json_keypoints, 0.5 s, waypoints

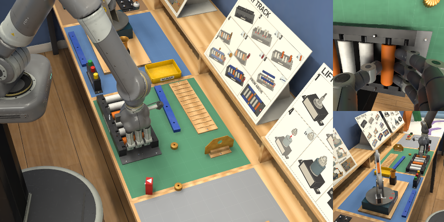R 459 -92 41, -2 17 -98, 30 -94 -17, 21, tips 0 -24 175, 30 20 178, 0 20 178, -30 20 177. Base. Camera 489 -1245 1238, 5 73 -68, 100 -6 1
{"arm": {"points": [462.2, -112.7, 159.7, 453.2, -73.0, 44.9, 465.6, -111.2, 38.0], "thumb": [0.0, -24.3, 175.1], "index": [30.3, 19.6, 177.6], "middle": [0.0, 19.8, 177.7], "ring": [-30.3, 20.0, 177.5]}, "base": [0.0, 0.0, 0.000]}

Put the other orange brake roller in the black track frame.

{"arm": {"points": [462.3, -112.7, 174.8, 452.7, -71.3, 60.4, 466.2, -113.3, 52.8], "thumb": [0.0, -26.4, 175.1], "index": [30.3, 21.6, 177.6], "middle": [0.0, 21.8, 177.8], "ring": [-30.3, 22.0, 177.5]}}
